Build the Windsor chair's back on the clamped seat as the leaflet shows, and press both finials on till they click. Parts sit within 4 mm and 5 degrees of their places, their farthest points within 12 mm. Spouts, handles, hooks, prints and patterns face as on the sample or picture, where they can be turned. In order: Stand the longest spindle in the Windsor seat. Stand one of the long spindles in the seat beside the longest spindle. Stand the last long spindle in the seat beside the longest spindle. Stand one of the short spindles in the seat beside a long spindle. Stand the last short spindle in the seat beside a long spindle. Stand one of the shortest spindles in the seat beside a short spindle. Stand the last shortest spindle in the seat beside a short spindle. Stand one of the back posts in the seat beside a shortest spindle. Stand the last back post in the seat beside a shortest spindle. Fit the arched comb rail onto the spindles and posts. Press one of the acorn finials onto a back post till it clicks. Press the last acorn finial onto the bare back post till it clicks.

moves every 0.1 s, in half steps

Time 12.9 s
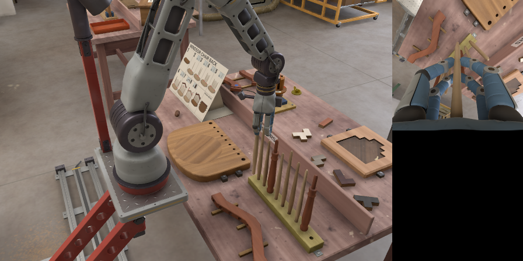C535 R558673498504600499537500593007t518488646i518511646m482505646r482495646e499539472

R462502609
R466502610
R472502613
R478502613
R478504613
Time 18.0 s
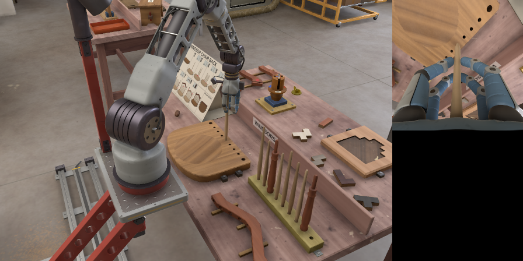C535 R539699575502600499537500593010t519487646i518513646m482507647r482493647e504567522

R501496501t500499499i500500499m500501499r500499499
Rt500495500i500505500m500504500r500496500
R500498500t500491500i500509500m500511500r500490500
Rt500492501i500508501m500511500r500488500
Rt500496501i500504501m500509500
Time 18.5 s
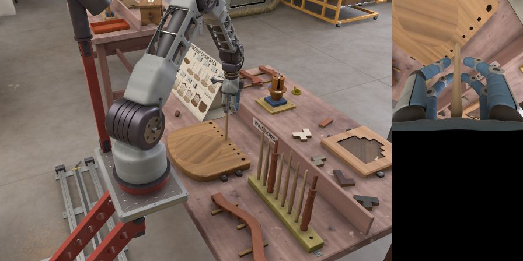C535 R539699575503600499537500593022t519480646i518519646m482513646r482488646e504567522

Rt500500501i500500501
R500490500t500502500
R500472500t500502500
R500448500
R500424500
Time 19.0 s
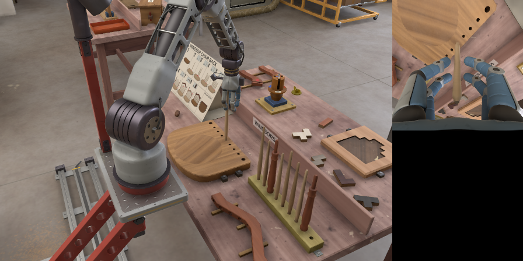C535 R539695575503600499537500593024t519480646i518520647m482520646r482480646e502564519

R500404500
R503390497500498500500
R506402486500488500500
R513430470499474501500
R517464458499464501500
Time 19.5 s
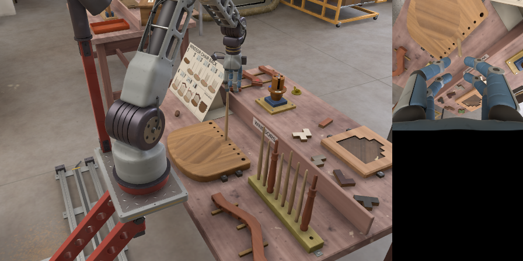C535 R540670572503600500529499596024t519480646i518520647m482520646r482480646e497552508

R520486452500462500500
R521496450500462500500
R521500450500460500500
R521500450500460500500
R520500452500460500500
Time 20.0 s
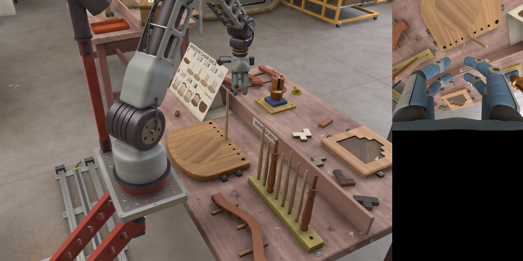C535 R546668560503600501494499600024t519480646i518520647m482520646r482480646e497548500

R520502452500460500500
R520500452500460500500
R521500450500460500500
R523500452499460499500
R521500450499460499500
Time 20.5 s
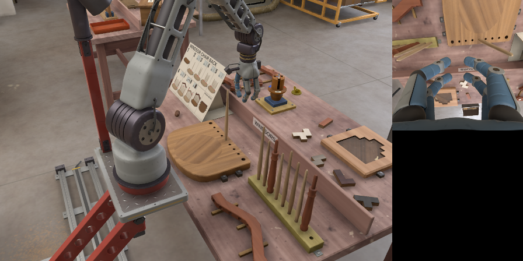C535 R550668549503600502464499593024t519480646i518520647m482520646r482480646e499546494

R520500452500460500500
R520500452500460500500
R521500453500460500500
R520500452500460500500
R521500450500460500500
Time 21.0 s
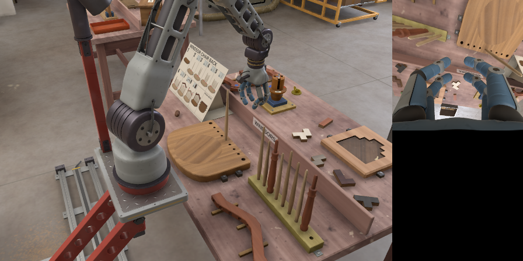C535 R556668535502600503431499572024t519480646i518520647m482520646r482480646e501544487

R520500452499460499500
R520500452499460499500
R521500453500460500500
R523500452500460500500
R520504455500462500500
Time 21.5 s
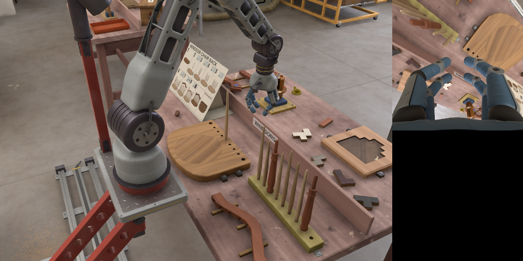C535 R562669523502600504410500544024t519480646i518520647m482520646r482480646e503543482

R517510458500466500500
R511520469500476500500
R507532482499486499500
R503530494
hold
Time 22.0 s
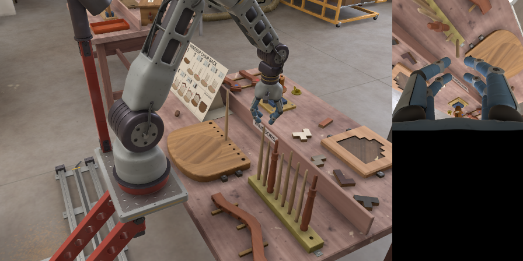C535 R565674517501600504404500527024t519480646i518520647m482520646r482480646e506544480

hold
R500500500
hold
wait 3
R499516501
R497536500
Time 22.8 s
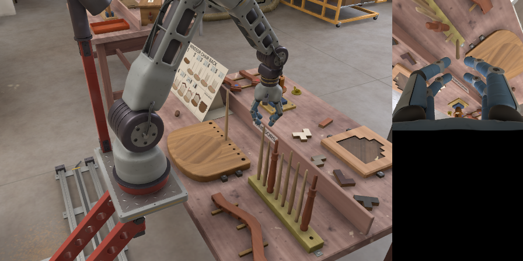C535 R565675517502600504404501527024t519480646i518520647m482520646r482480646e507545481

R497560500
R499572499
R501578501
R500578500
R500570500
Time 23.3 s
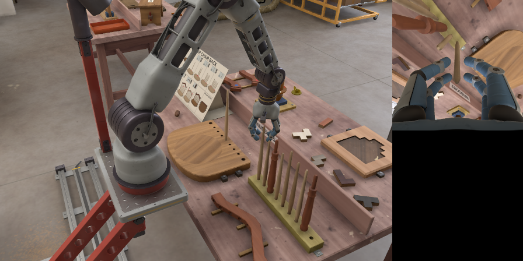C535 R564695517501600504404500527024t519480646i518520647m482520646r482480646e517553487

R500558500t500501500i500498500m500499500r500501500
R500540500t500505500i500495500m500496500r500504500
R500528500i500495500
Rt500505500i500495500m500496500r500504500
Rt500505500i500495500m500496500r500504500
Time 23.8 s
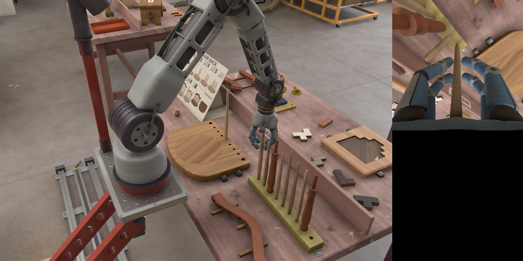C535 R564703517502600504404500527014t519485646i518515647m482516646r482484646e523558490

R500500500t500505500i500495500m500496500r500504500
Rt500505500i500495500m500496500r500504500
Rt500499500i500499500m500495500r500504500
Rr500504500
Rt500499499i500500499m500495500r500504500
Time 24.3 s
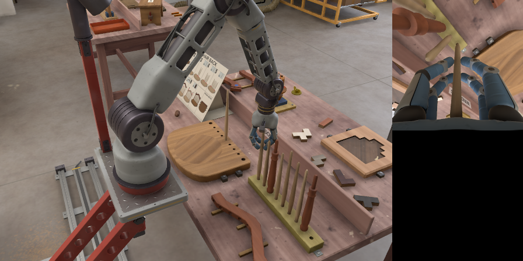C535 R564702517502600504404501527011t519486647i518513647m482510646r482489646e523558490

Rm500495500r500504500
Rm500495500r500504500
Rr500504500
Rt500504499i500494498m500495498r500505498
Rt500510496i500485494m500487493r500513493
Rt500515493i500477489m500479488r500520488
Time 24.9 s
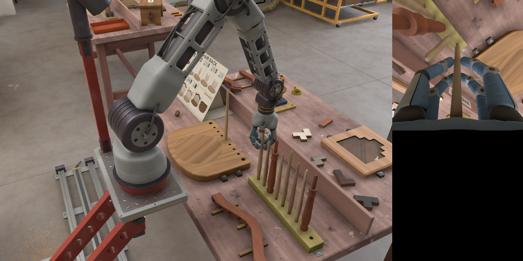C535 R564703517502600504404501527009t519487646i518512646m482506646r482494646e523558490

R500490500t500515493i500477489m500479488r500520488
R501468501t500515493m500479488r500520489
R501440501
R501414501
R500396500
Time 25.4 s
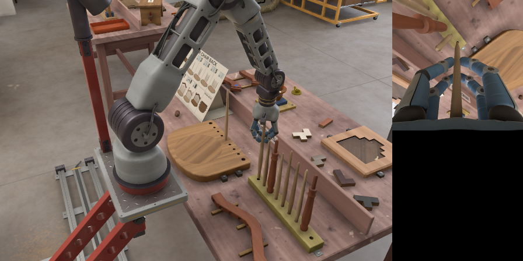C535 R565692517502600504404501527007t519488646i518511646m482505646r482495645e517552487

R500386500
R492394514
R475414540500500503500
R455446568
R445476586
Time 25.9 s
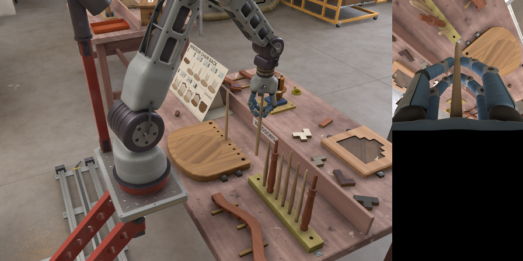C535 R560669524501600504404500527007t519488646i518511646m482505646r482495645e502542482

R438496596
R437506598
R435506599
R438504599
R438504599
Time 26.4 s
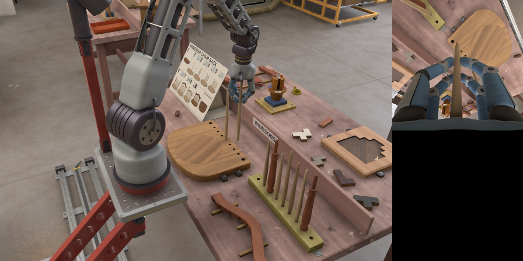C535 R544669548501600504404500527007t519488646i518511646m482505646r482495645e496544493

R437506598
R437504598
R437504598
R454504600
R480504602
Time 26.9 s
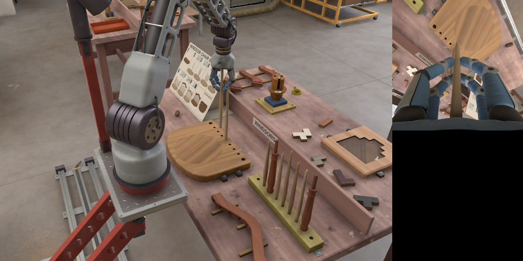C535 R529670571501600504404500527007t519488646i518511646m482505646r482495645e491549507

R509510593
R527524575
R531542548
R520560523501498499500
R506564506
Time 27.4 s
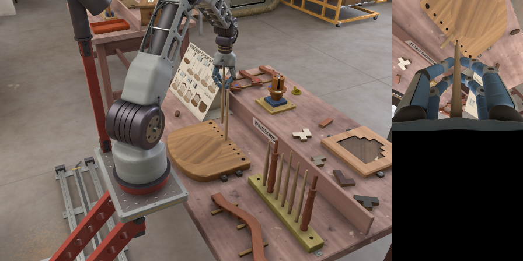C535 R532676589500600504404499527007t519488646i518511646m482505646r482495645e496560519

R500560500
R500540500
R499520499
hold
hold
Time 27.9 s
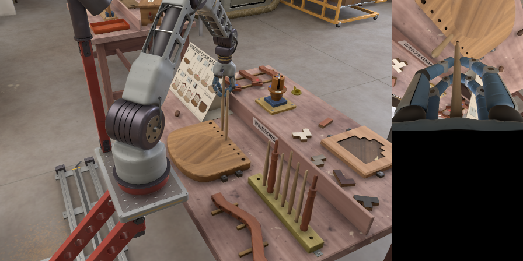C535 R532686590501600504403500526007t519488646i518511646m482505646r482495645e497564523

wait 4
R500516500
R500532500
R499536499
R499526499
R500520500
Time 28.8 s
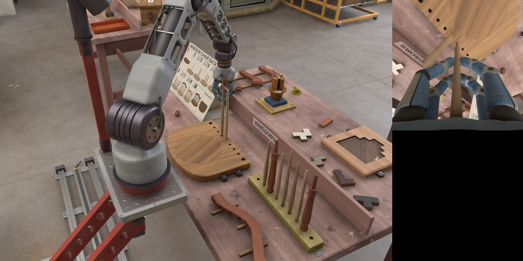C535 R532692589501600504403500526007t519488646i518511646m482505646r482495645e499567525

R500520500
R500514500
hold
hold
hold
R499510499499500501500
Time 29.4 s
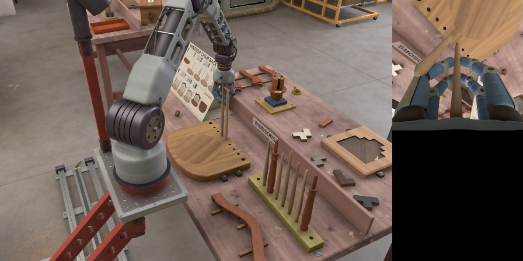C535 R532695590501600504403500526007t519488646i518511646m482505646r482495645e499568526

R499518499496500501500
R499526499
R499532499
R497538497
R497540497
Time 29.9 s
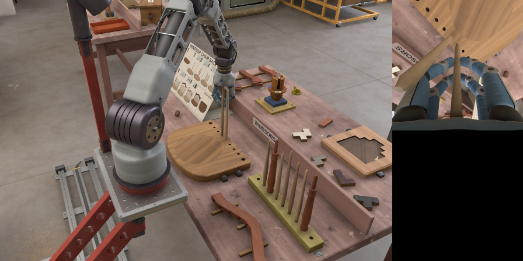C535 R532699590501600502403500526007t518488646i518511646m482505646r482495645e500571528

R497538497
R499536496499502501500
R499528496
R499528496499500501500
hold
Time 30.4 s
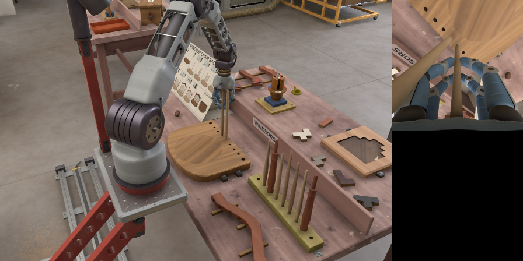C535 R532702590500600502404500527006t518488646i518511646m482505646r482495645e501573529

hold
R497520497t500508497i500488495m500489495r500510495
R497512497501500499500t500499500i500499500m500499500r500501500
R499504499i500501500m500501500r500499500
R500498500503500500500t500499500
R501496501503500500500m500501500r500500499
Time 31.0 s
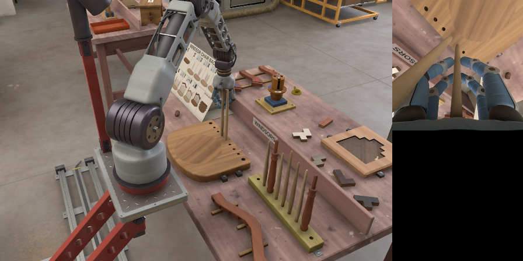C535 R532702590501600502404500526010t518487646i518513646m482507646r482493646e500572529

R500494500t500499500i500500499r500499500
Rt500495500i500504500m500504500r500495500
Rt500491500i500508500m500511500r500489501
Rt500493500m500512500
Rt500497500i500504500r500492500
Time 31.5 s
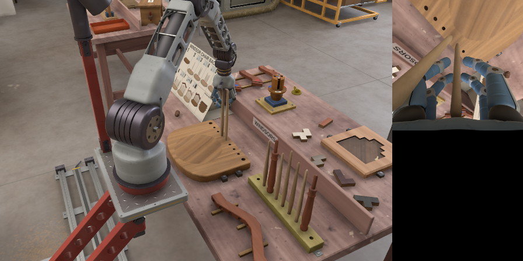C535 R532701590501600503404500526021t518480646i518518646m482513646r482486646e500572528

Rt500501500r500496500
R500490500
R500472500
R500446500
R500422500
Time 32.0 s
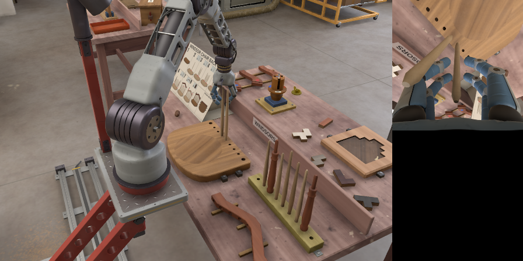C535 R532697590501600504404500526024t518480646i518520646m482520646r482481646e499569526

R500404500
R501392499500502500500
R508398480500508500500
R523416449500516500500
R537448421499526501500
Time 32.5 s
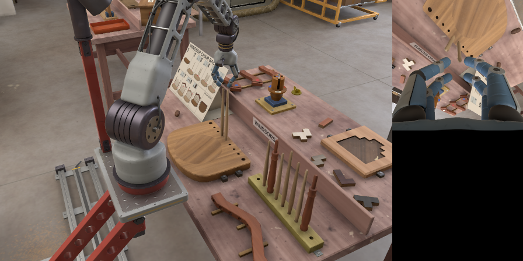C535 R533673587501600504405500530024t518480646i518520646m482520646r482481646e495556514

R545476404499532501500
R548496395500536500500
R548500392500536500500
R548502392500536500500
R548500395497536500500
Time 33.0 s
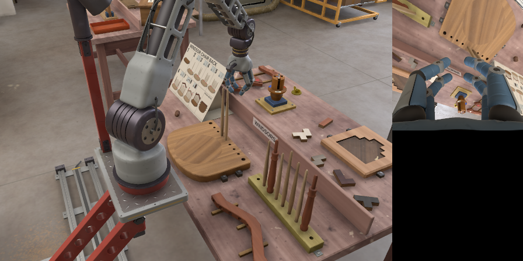C535 R546668559502600504419499558024t518480646i518520646m482520646r482481646e498548499

R548500395499536499500
R548500395499534499500
R548500392500534500500
R548500392499536501500
R548500392499536501500
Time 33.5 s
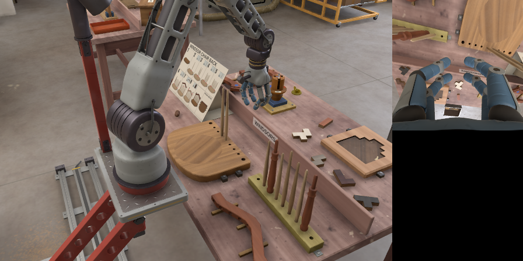C535 R558668533503600503441499580024t518480646i518520646m482520646r482481646e501544486

R548500395499536499500
R548500395499536499500
R548500395499536499500
R549502394500536500500
R548500392500534500500
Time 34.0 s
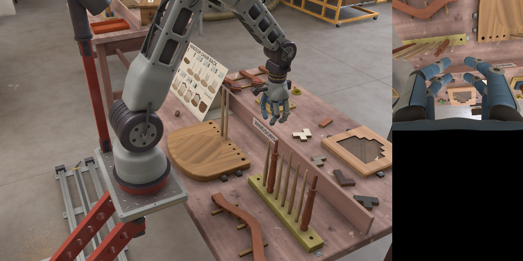C535 R571668506503600502469499595024t518480646i518520646m482520646r482481646e506542475

R548500392500536500500
R548500395497536500500
R544504402497534500500
R539510415499528499500
R528520438499520499500
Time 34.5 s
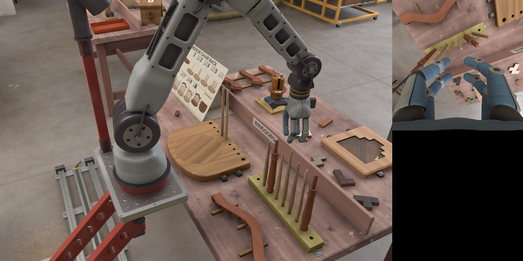C535 R581669482503600501495499600024t518480646i518520646m482520646r482481646e512544465

R517532466499512499500
R506530489
R500516497
hold
hold
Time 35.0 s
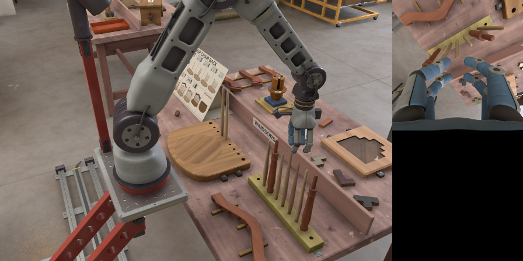C535 R585674476504600500503500600024t518480646i518520646m482520646r482481646e516546464

hold
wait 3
R500518500
R500538500
R500560500
R499570499
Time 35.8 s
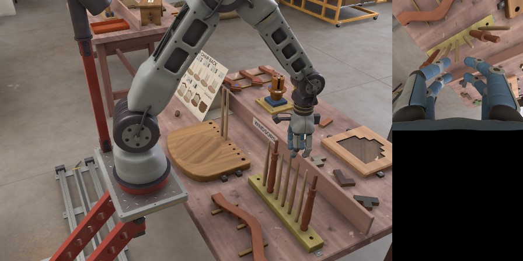C535 R585681476504600500503500600024t518480646i518520646m482520646r482481646e520549464

R500578500
R500580500
R500572500
R499560499i500499500m500499500r500501500
R499540499t500504500i500496500m500495500r500504500
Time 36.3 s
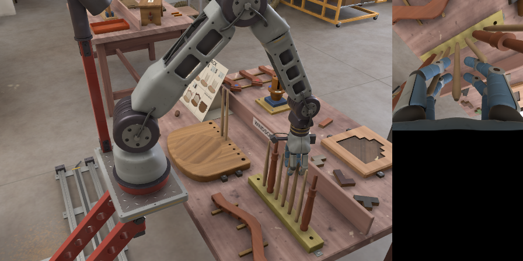C535 R585699476504600500503500600024t518480646i518520646m482520646r482481646e531558466

R500526500
R501512501i500496500m500495500r500504500
Rt500504500i500496500m500495500r500504500
Ri500496500m500495500r500504500
Rt500504500i500496500m500495500r500504500
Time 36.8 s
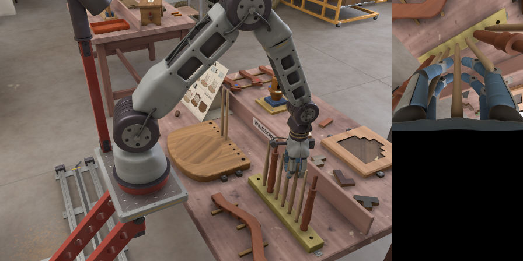C535 R585703476504600500503500600013t518486646i518515646m482513647r482486646e533560467

Rt500504500i500496500m500495500r500504500
Rt500499500i500496500m500495500r500504500
Ri500501500m500495500r500504500
Ri500501500m500495500r500504500
Rm500497500r500504500
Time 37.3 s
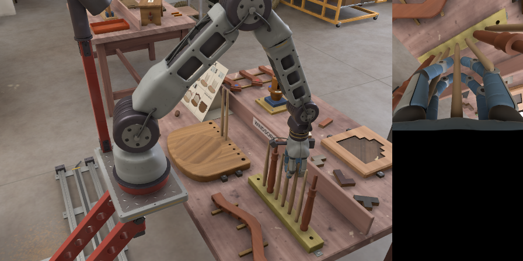C535 R585703476504600500503500600012t518485646i518514647m482506647r482492647e533560467

Ri500498499r500501499
Rt500506498i500489496m500490495r500509496
Rt500512495i500481492m500482490r500517491
Rt500515493i500477489m500477486r500522488
Rm500478487
Rt500514494
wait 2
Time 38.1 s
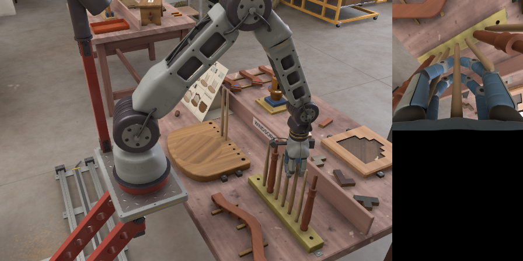C535 R585703476504600500503500600007t518488645i518511646m482504646r482493646e533560467

R500480500
R500456500
R500426500
R500406500
R497392500
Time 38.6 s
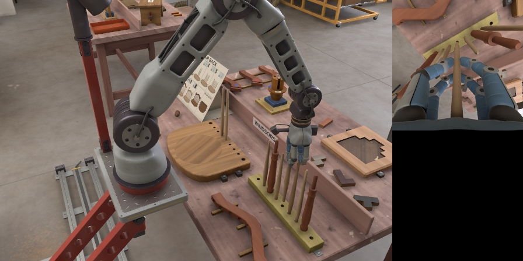C535 R584687476505600500503500600007t518488646i518511646m482504646r482493646e525553465

R490392501
R458422511500502503500
R424456526500506503500
R414486552500510500500
R427496576500512500500
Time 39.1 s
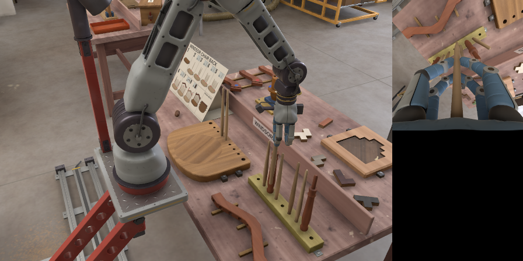C535 R570673483504600500508500600007t518488646i518511646m482504646r482493646e507541465

R441500596500514500500
R451500603501514501500
R458500608501514501500
R465500609501514501500
R468500612500514500500
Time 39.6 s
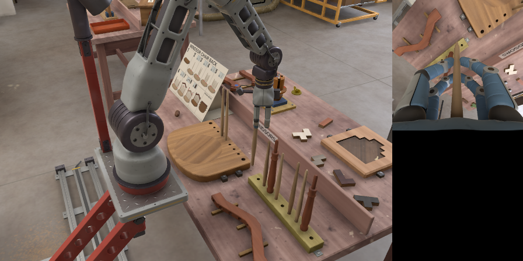C535 R559673510504600500520500598007t518488646i518511646m482504646r482493646e501541476

R471500612500514500500
R469502610501514501500
R469500610501514501500
R471500612501514501500
R472498613500514500500
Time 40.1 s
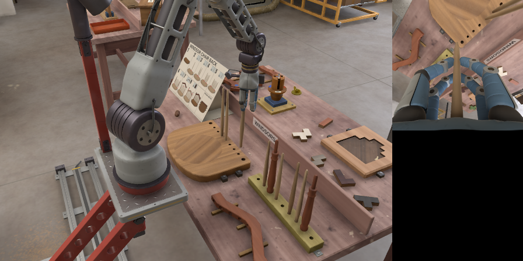C535 R551673538503600499532500595007t518488646i518511646m482504646r482493646e500544490

R472498610501514499500
R472500610503512500500
R472508605501512501500
R475520593501512501500
R483540562
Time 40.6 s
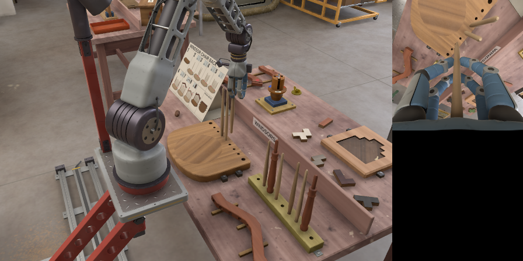C535 R543675564503600499542500591007t518488646i518511646m482504646r482493646e499551505

R493556533501504499500
R499560513
R499550504
R500528500
R500510500
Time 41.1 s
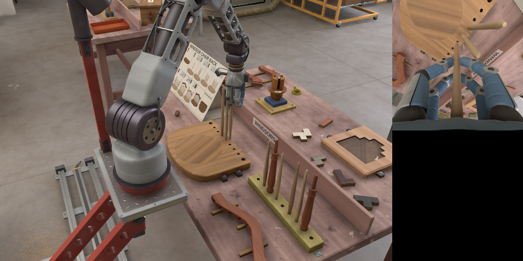C535 R543687566503600499543500590007t518488646i518511646m482504646r482493646e502558512

hold
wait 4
R503516500
R503532500
R503536500
R500526500
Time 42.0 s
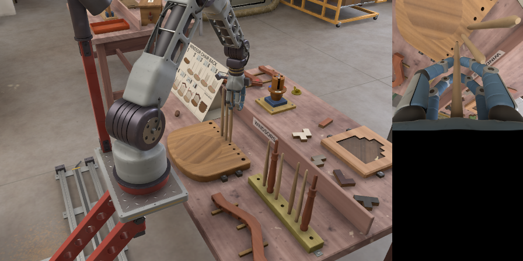C535 R543691566503600499543500590007t518488646i518511646m482504646r482493646e504560514

R500522500
R500520500
R500512500
hold
hold
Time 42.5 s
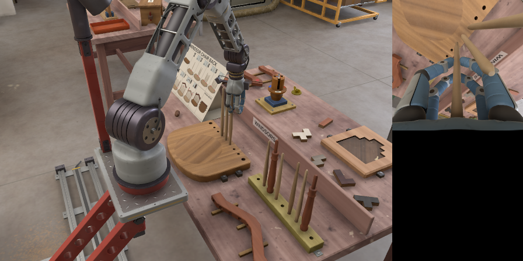C535 R543695566503600499543499590007t518488646i518511646m482504646r482493646e505562516

R499510496
R497518494
R497526494499500501500
R497530497
R499536499
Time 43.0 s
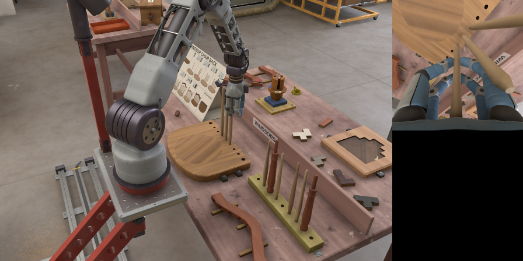C535 R543699566503600499543499590007t518488645i518511646m482504646r482493646e506564517

R497536497
R497536497
R497532497
R497528494496500501500
R497528494496500501500
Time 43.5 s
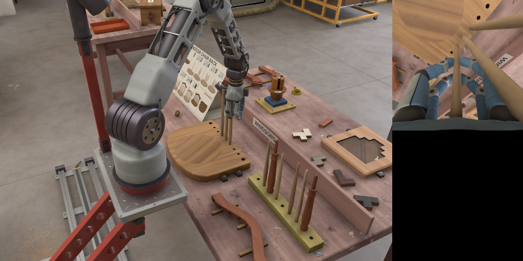C535 R543702566502600499543500590007t518488645i518511645m482504646r482493646e507566518

hold
hold
R499520496t500507497i500489495m500489494r500511495
R499512496499500499500t500501500i500499500m500499500r500501500
R499504499500500497500t500499500i500501500m500501500r500499500
R500498500t500499500
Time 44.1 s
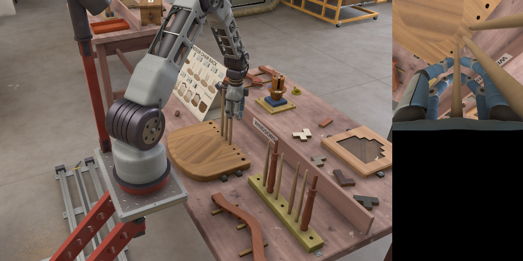C535 R543702566503600500543499590010t518486646i518513646m482506647r482492646e507566518

R500496500m500500499r500499499
R500496500t500499500i500501500m500501500
Rt500495500i500504500m500504500r500495500
Rt500491500i500508500m500510500r500490501
Rt500493500i500507500m500513500r500490501
